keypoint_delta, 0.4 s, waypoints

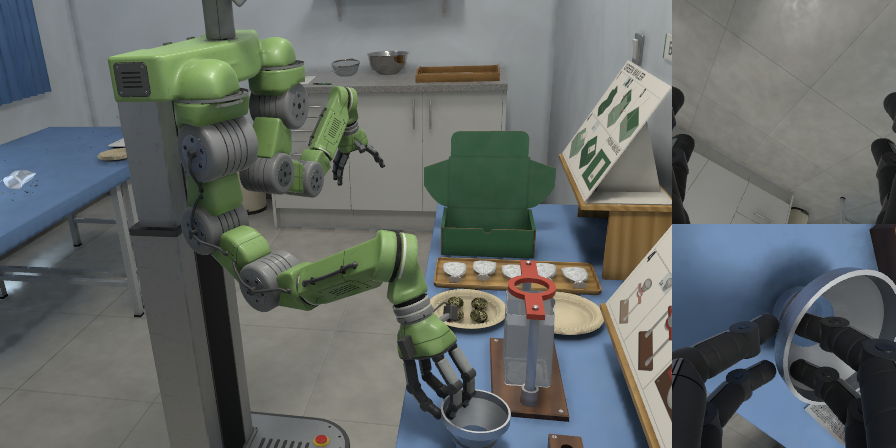R 147 638 818, 31 91 -28, 67 -42 -61, 8, tips 18 -10 147, 18 13 146, -18 12 147, -18 -14 146. L 42 572 1910, 16 94 30, -92 25 -30, 126, tips 18 74 147, 18 -74 147, -18 -74 147, -18 74 147. Base. Camera 706, -2 37 93, 100 5 0

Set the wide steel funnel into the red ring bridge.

R500500500505497495495503505t500503499i500494500m500492500r500507500 L500500500 B500500500
